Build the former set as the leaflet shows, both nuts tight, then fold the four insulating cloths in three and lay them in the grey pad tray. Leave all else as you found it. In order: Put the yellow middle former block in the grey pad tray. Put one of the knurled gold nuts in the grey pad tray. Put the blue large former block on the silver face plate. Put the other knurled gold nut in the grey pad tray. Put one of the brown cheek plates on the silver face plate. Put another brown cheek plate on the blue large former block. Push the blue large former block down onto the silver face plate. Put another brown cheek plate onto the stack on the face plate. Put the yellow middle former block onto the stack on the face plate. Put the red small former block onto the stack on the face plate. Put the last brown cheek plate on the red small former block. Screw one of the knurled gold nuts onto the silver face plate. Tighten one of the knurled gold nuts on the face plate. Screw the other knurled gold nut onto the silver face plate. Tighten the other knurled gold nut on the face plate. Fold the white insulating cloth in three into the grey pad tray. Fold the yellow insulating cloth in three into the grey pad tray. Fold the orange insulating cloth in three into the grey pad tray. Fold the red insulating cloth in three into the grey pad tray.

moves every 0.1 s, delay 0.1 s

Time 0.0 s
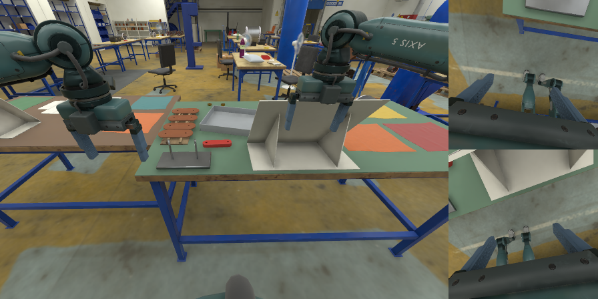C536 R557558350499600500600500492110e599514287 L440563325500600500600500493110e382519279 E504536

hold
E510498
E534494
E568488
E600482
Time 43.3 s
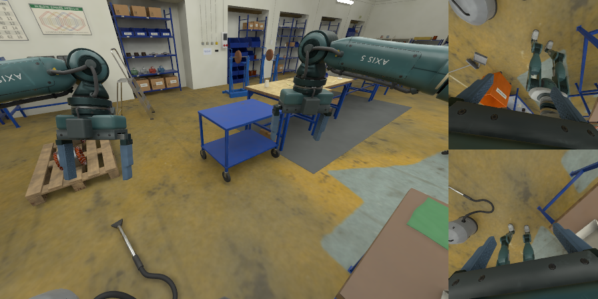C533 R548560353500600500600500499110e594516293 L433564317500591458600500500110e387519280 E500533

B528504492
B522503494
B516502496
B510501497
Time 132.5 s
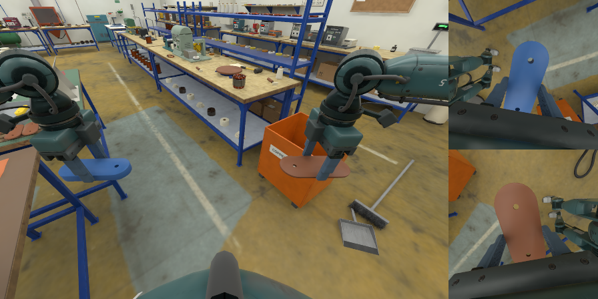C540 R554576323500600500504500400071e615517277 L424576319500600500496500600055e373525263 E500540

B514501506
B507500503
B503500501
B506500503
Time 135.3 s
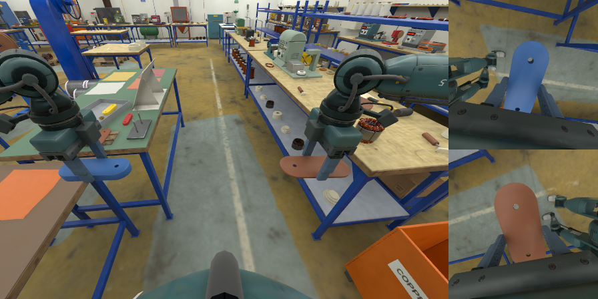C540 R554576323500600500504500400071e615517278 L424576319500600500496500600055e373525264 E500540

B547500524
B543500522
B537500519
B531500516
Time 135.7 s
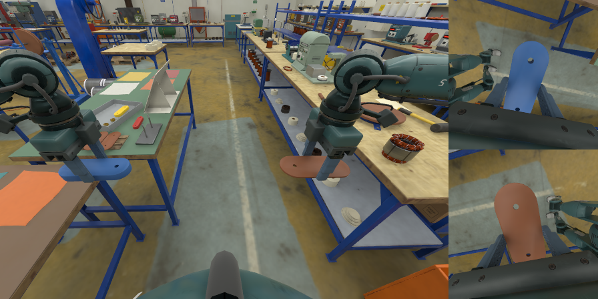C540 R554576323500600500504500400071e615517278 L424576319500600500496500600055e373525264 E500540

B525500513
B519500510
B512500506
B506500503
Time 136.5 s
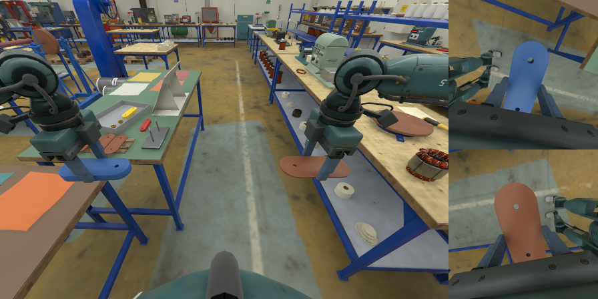C540 R554576323500600500504500400071e615517278 L424576319500600501496499600055e373525264 E500540

B511490512
B513488516
B515486519
B517484521
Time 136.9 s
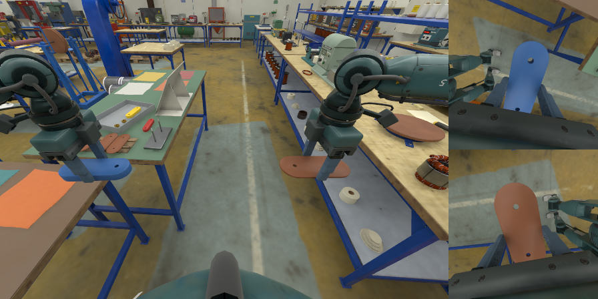C540 R554576323500600500504500400071e615517278 L424576319500600501496499600055e373525264 E500540

B519482523
B521480525
B524478528
B526476531
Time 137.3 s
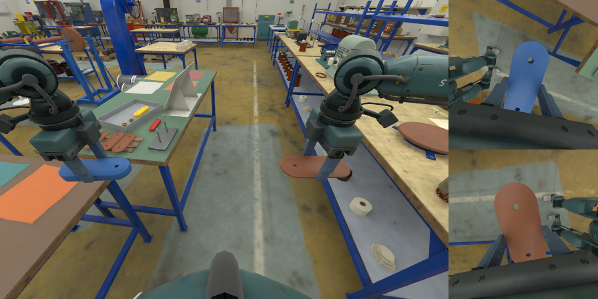C540 R554576323500600500504500400071e616517280 L424576319500600501496499600055e374525264 E500540

B527475533
B530473536
B532471538
B533470539
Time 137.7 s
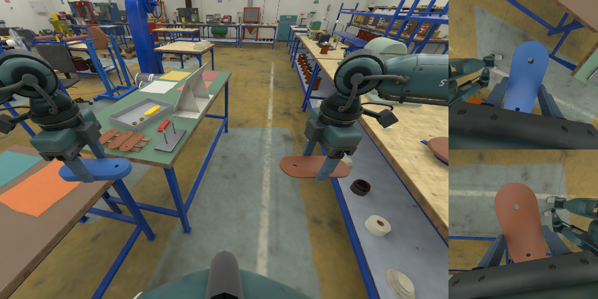C540 R554576323500600500504500400071e615517278 L424576319500600501496499600055e373525264 E500540

B534469541
B536467543
B537467544
B538466545
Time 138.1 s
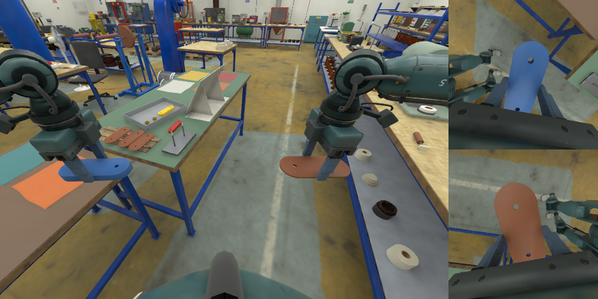C540 R554576323500600500504500400071e615517278 L424576319500600501496499600055e373525264 E500540

B539465547
B541463548
B542463549
B542463549
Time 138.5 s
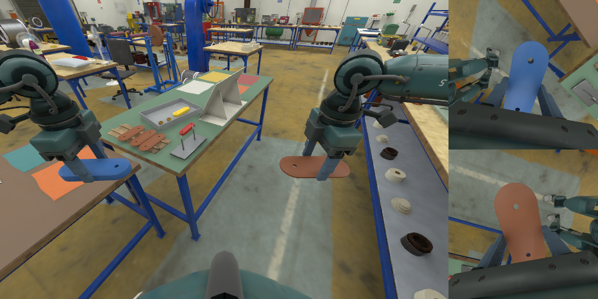C540 R554576323500600500504500400071e615517278 L424576319500600501496499600055e373525264 E500540

B542463550
B542463550
B541463550
B542462550
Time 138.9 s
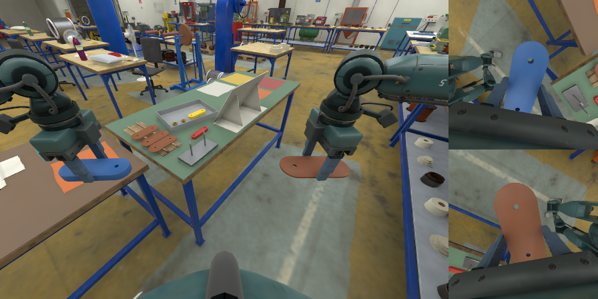C540 R554576323500600500504500400071e615517278 L424576319500600501496499600055e373525264 E500540

B542462550
B542463549
B541463549
B540464548
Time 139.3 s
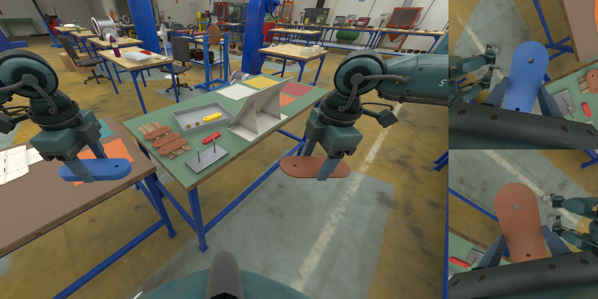C540 R554576323500600500504500400071e615517278 L424576319500600501496499600055e373525264 E500540

B539465547
B539465546
B538466545
B536468543
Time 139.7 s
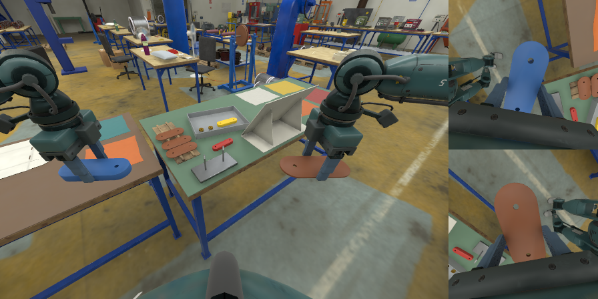C540 R554576323500600500504500400071e615517278 L424576319500600501496499600055e373525264 E500540

B535468542
B533470539
B532471538
B530473536
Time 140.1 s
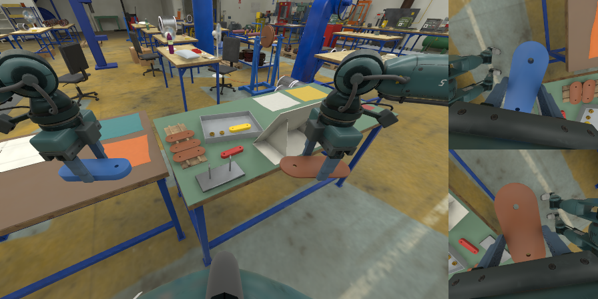C540 R554576323500600500504500400071e615517278 L424576319500600501496499600055e373525264 E500540

B528474534
B526475531
B524477529
B522480527
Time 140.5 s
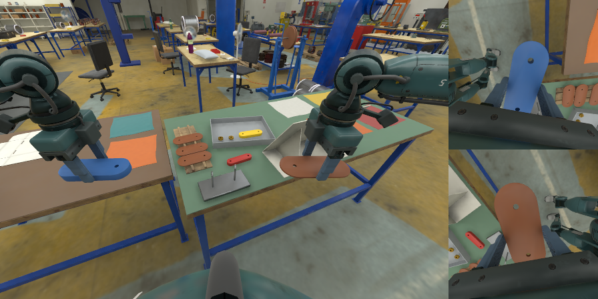C540 R554576323500600500504500400071e615517278 L424576319500600500496500600055e373525264 E500540

B520482524
B518483522
B515485519
B513487516
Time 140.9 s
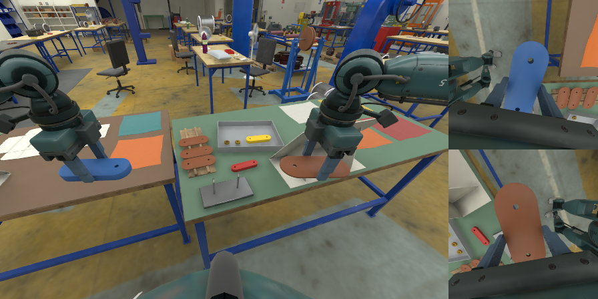C540 R554576323500600500504500400071e615517278 L424576319500600500496500600055e373525264 E500540

B511490513
B509492510
B506495507
B503497504
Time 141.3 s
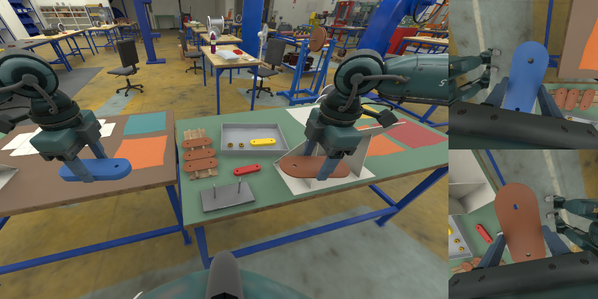C540 R554576323500600500504500400071e615517278 L424576319500600500496500600055e373525264 E500540

hold
hold
hold
hold
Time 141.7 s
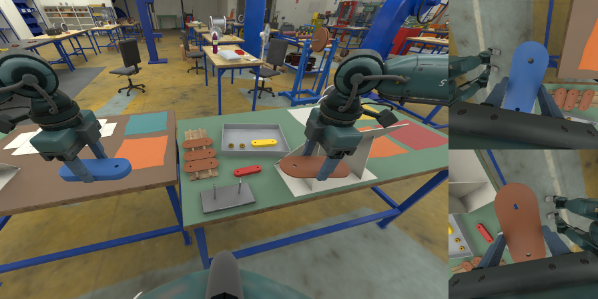C540 R554576323500600500504500400071e615517278 L424576319500600500496500600055e373525264 E500540

R491502496
R480505492500499500500
R469508489500498500500
R462510486500498500500
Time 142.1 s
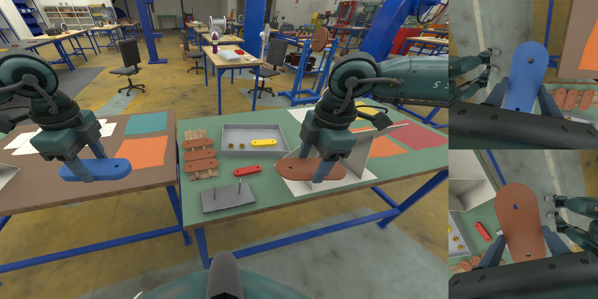C540 R550577321500600500504500400071e613516280 L424576319500600500496500600055e373525264 E500540

R460510485500498500500
R459510485500498501500e472493521
R459510484500498501500e471493520
R460510484500498500500e468495520
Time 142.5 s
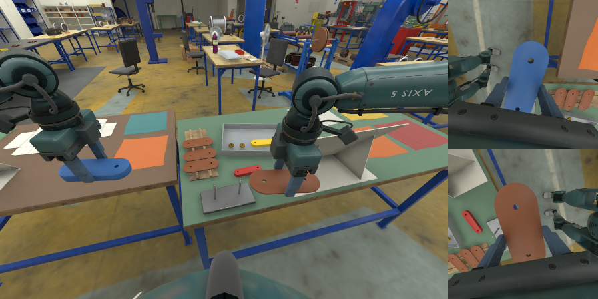C540 R533582315500600500507500400071e603514289 L424576319500600500496500600055e373525264 E500540

R460511485500497500500e465497520
R460510485
R460510485500498501500
R461510486500498501500
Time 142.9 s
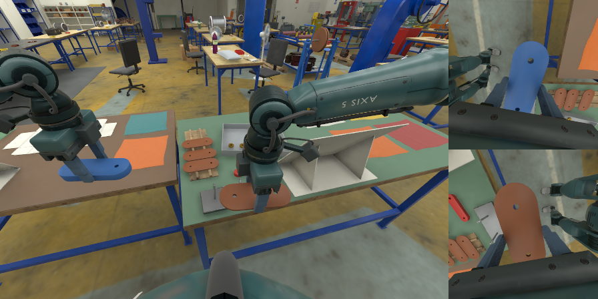C540 R515587308501600500510500401071e587512298 L424576319500600500496500600055e373525264 E500540

R469507489500498500500
R479505492
R490502496
R498501498500500501500
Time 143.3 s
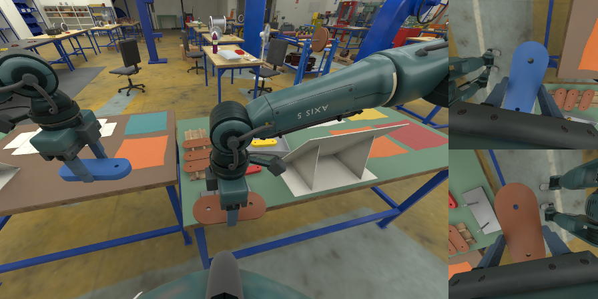C540 R501590303501600500513500401071e573513303 L424576319500600500496500600055e373525264 E500540

hold
hold
B501500500
B509497502
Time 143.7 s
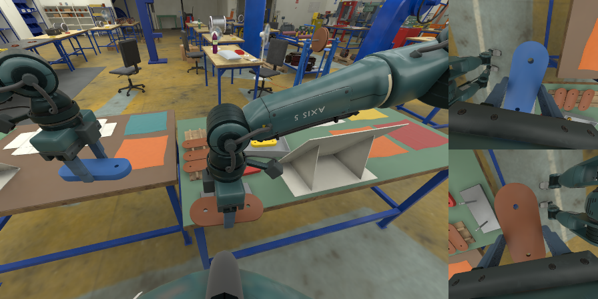C540 R500591302500600500513500401071e573514303 L424576319500600500496500600055e373525264 E500540

B523494505
R501500503 B535491507
B537490508
B528492506
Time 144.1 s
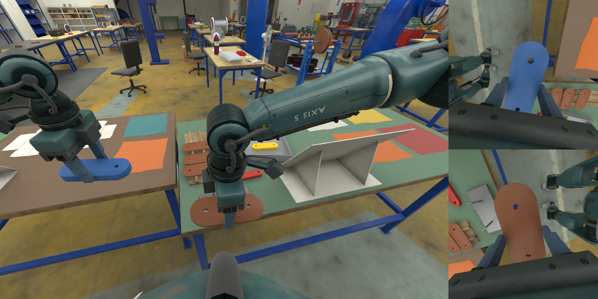C540 R501590302500600500513500401071e573514304 L424576319500600501496499600055e373525264 E500540

B513496503
hold
B499500500
B500500500
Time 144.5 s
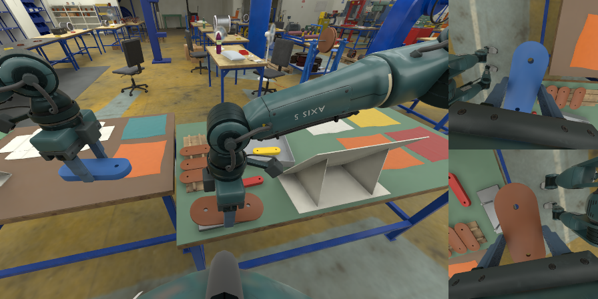C540 R501590302500600500513500401071e573514303 L424576319500600500496500600055e373525264 E500540

B502500501
B504499501
B506498501
B506498501
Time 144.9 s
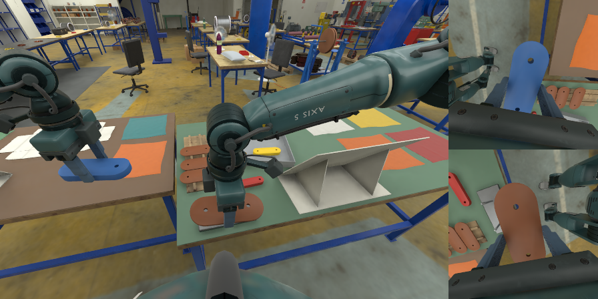C540 R501590302500600500513500401071e573514303 L424576319500600500496500600055e373525264 E500540

B506498501
B507498501
B508498502
B508498502
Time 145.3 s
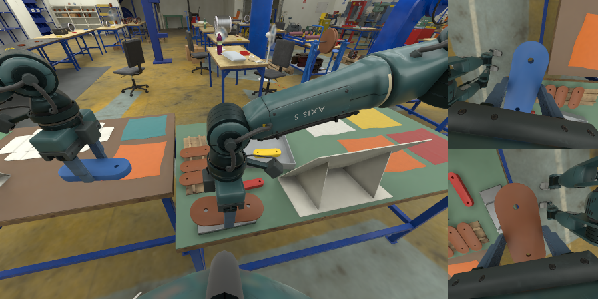C540 R501590302500600500513500401071e573514304 L424576319500600501496499600055e373525264 E500540

B508498502
B509498502
B510497502
B510497502
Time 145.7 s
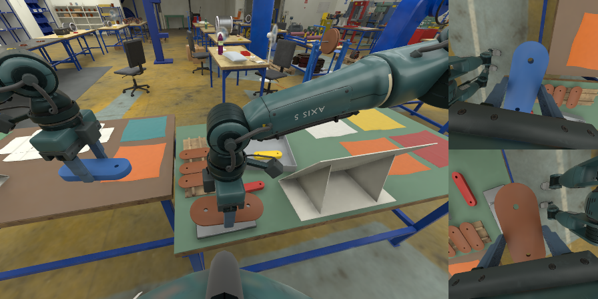C540 R501590302500600500513500401071e573514304 L424576319500600501496499600055e373525264 E500540

B510497502
B510497502
B510497502
B510497502
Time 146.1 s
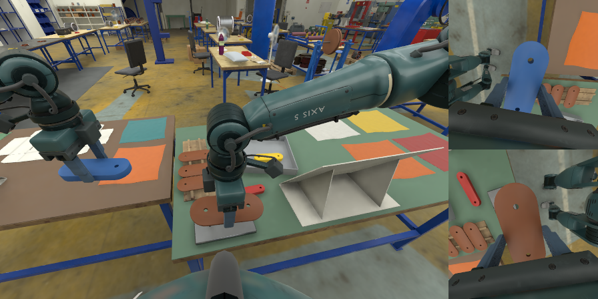C540 R501590302500600500513500401071e573514303 L424576319500600500496500600055e373525264 E500540

B510497502
B510498502
B510498502
B509497502
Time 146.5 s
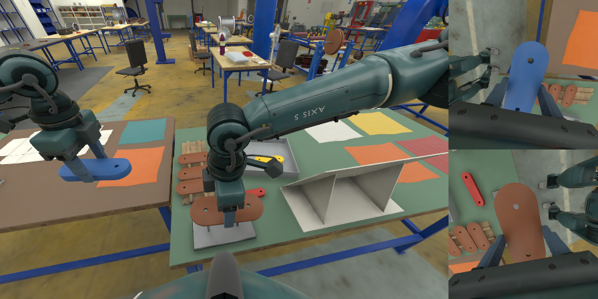C540 R501590302500600500513500401071e573514303 L424576319500600500496500600055e373525264 E500540

B509497502
B509498502
B508498502
B507498502
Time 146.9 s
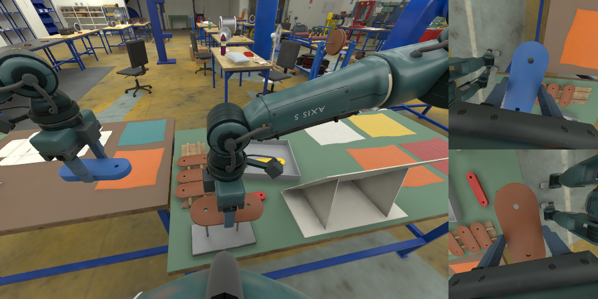C540 R500590302500600500513500401071e573514304 L424576319500600500496499600055e373525264 E500540

B506498502
B506498501
B506498501
R500500500 B505499501
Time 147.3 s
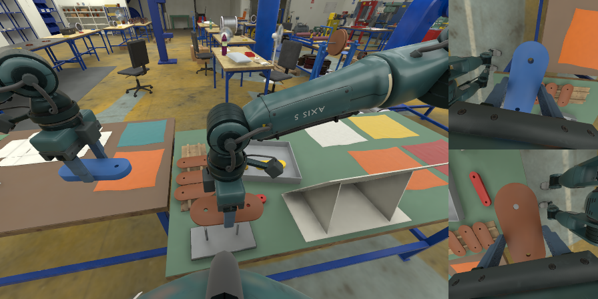C540 R501590302500600500513500401071e573514304 L424576319500600501496499600055e373525264 E500540

B504499501
hold
B501499500
B501500500
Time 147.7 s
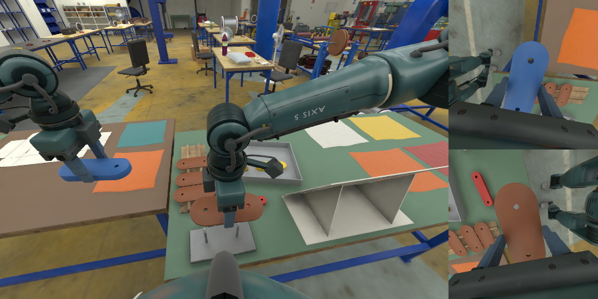C540 R501590302500600500513500401071e573514303 L424576319500600500496500600055e373525264 E500540

hold
hold
hold
hold
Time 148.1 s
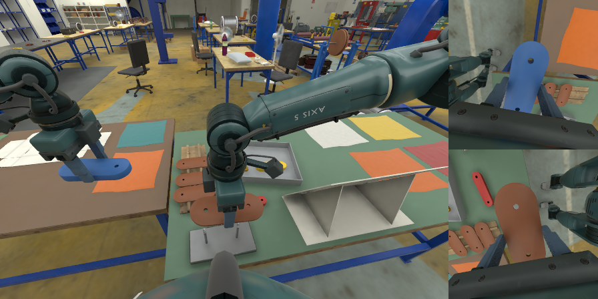C540 R501590302500600500513500401071e573514303 L424576319500600500496500600055e373525264 E500540

hold
hold
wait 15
E500506
E500526
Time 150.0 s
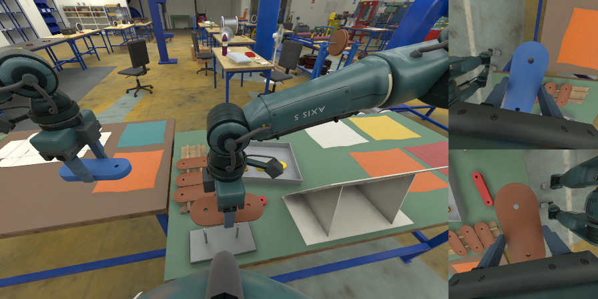C540 R501590302500600500513500401071e573514303 L424576319500600500496500600055e373525264 E500540

E500549
E500560
E500549
hold
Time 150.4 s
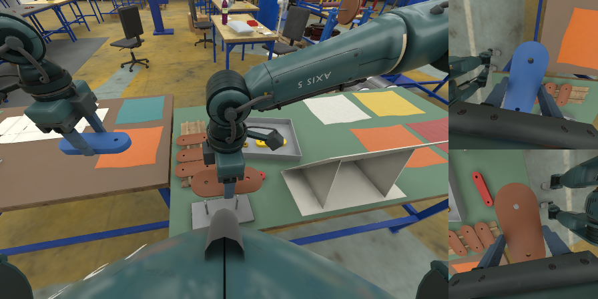C549 R501587304500600500513500401071e573510305 L424573321500600500496500600055e373522266 E500549

hold
hold
hold
hold
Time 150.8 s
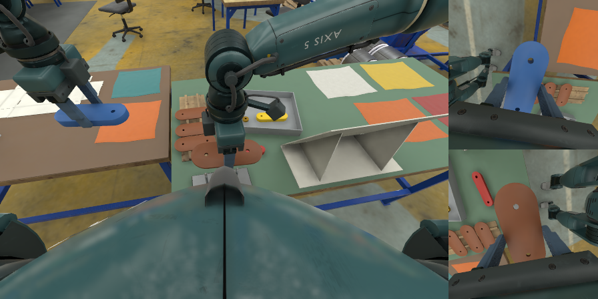C555 R501585305500600500513500401071e573508306 L424571322500600500496500600055e373520267 E500555

hold
R498507507
R496515515500499500500
R494523522
R492529527500498500500
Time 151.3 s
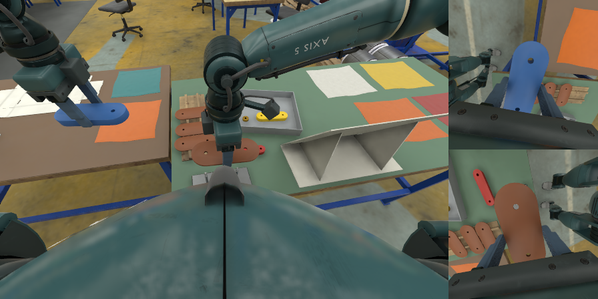C555 R499590310500600500514500401071e572511308 L424571322500600501496499600055e373520267 E500555

R492531529
R493531529501498500500
R493531527
R493531523501499500500
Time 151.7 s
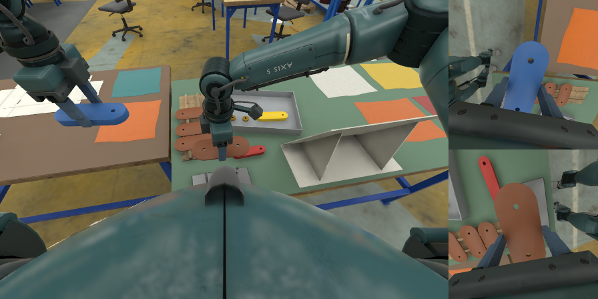C555 R496603323500600500516500401071e567521311 L424571322500600501496499600055e373520267 E500555

R496527515500499500500
R499519507
R500510502
hold
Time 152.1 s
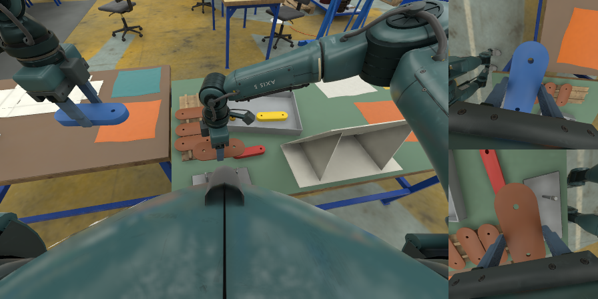C555 R495614328500600499517499402071e562529313 L424571322500600500496500600055e373520267 E500555

hold
hold
R500499497
R501499493
R502499490
